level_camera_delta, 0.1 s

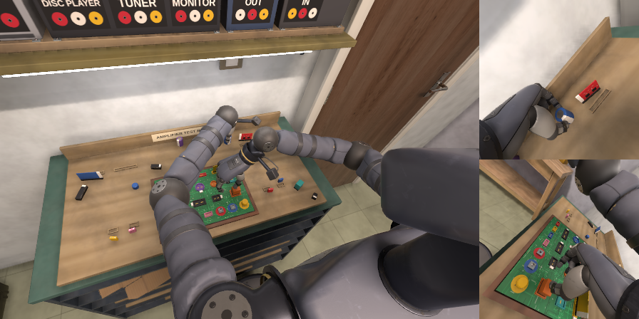R 35 663 398, 2 100 1, -94 2 -34, 18, tips 15 24 124, 15 71 126, 6 43 74, -10 41 65, -21 40 59. L 24 684 658, 0 100 0, 3 0 -100, 14, tips 15 -26 124, 15 -65 126, 7 -44 63, -10 -42 57, -22 -41 51. Camera 739, 8 78 62, 99 -11 0

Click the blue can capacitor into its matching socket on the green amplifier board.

R500488501499500502501t500498502i500500500m500500500r500500500l500500500 L499500500500500500486t501488497i502512497m500499499r500500500l500499499
